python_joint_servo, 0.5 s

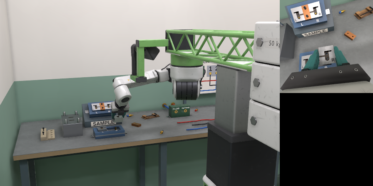R joints 22 91 -98 119 -137 91 101, 796 211 933, 70 -2 -71, -3 -100 0, 50. Torso joints 377. Base. Camera -884 575 1455, 93 -28 -22, -29 -96 -1
arm.servo_j([0.379, 1.589, -1.702, 2.073, -2.385, 1.585, 1.767])
arm.gripper.move(0.050)
torso.move(0.377)
base.move(0.000, 0.000, 0.000)

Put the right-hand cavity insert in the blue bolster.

arm.servo_j([0.330, 1.549, -1.741, 2.050, -2.441, 1.580, 1.781])
arm.gripper.move(0.034)
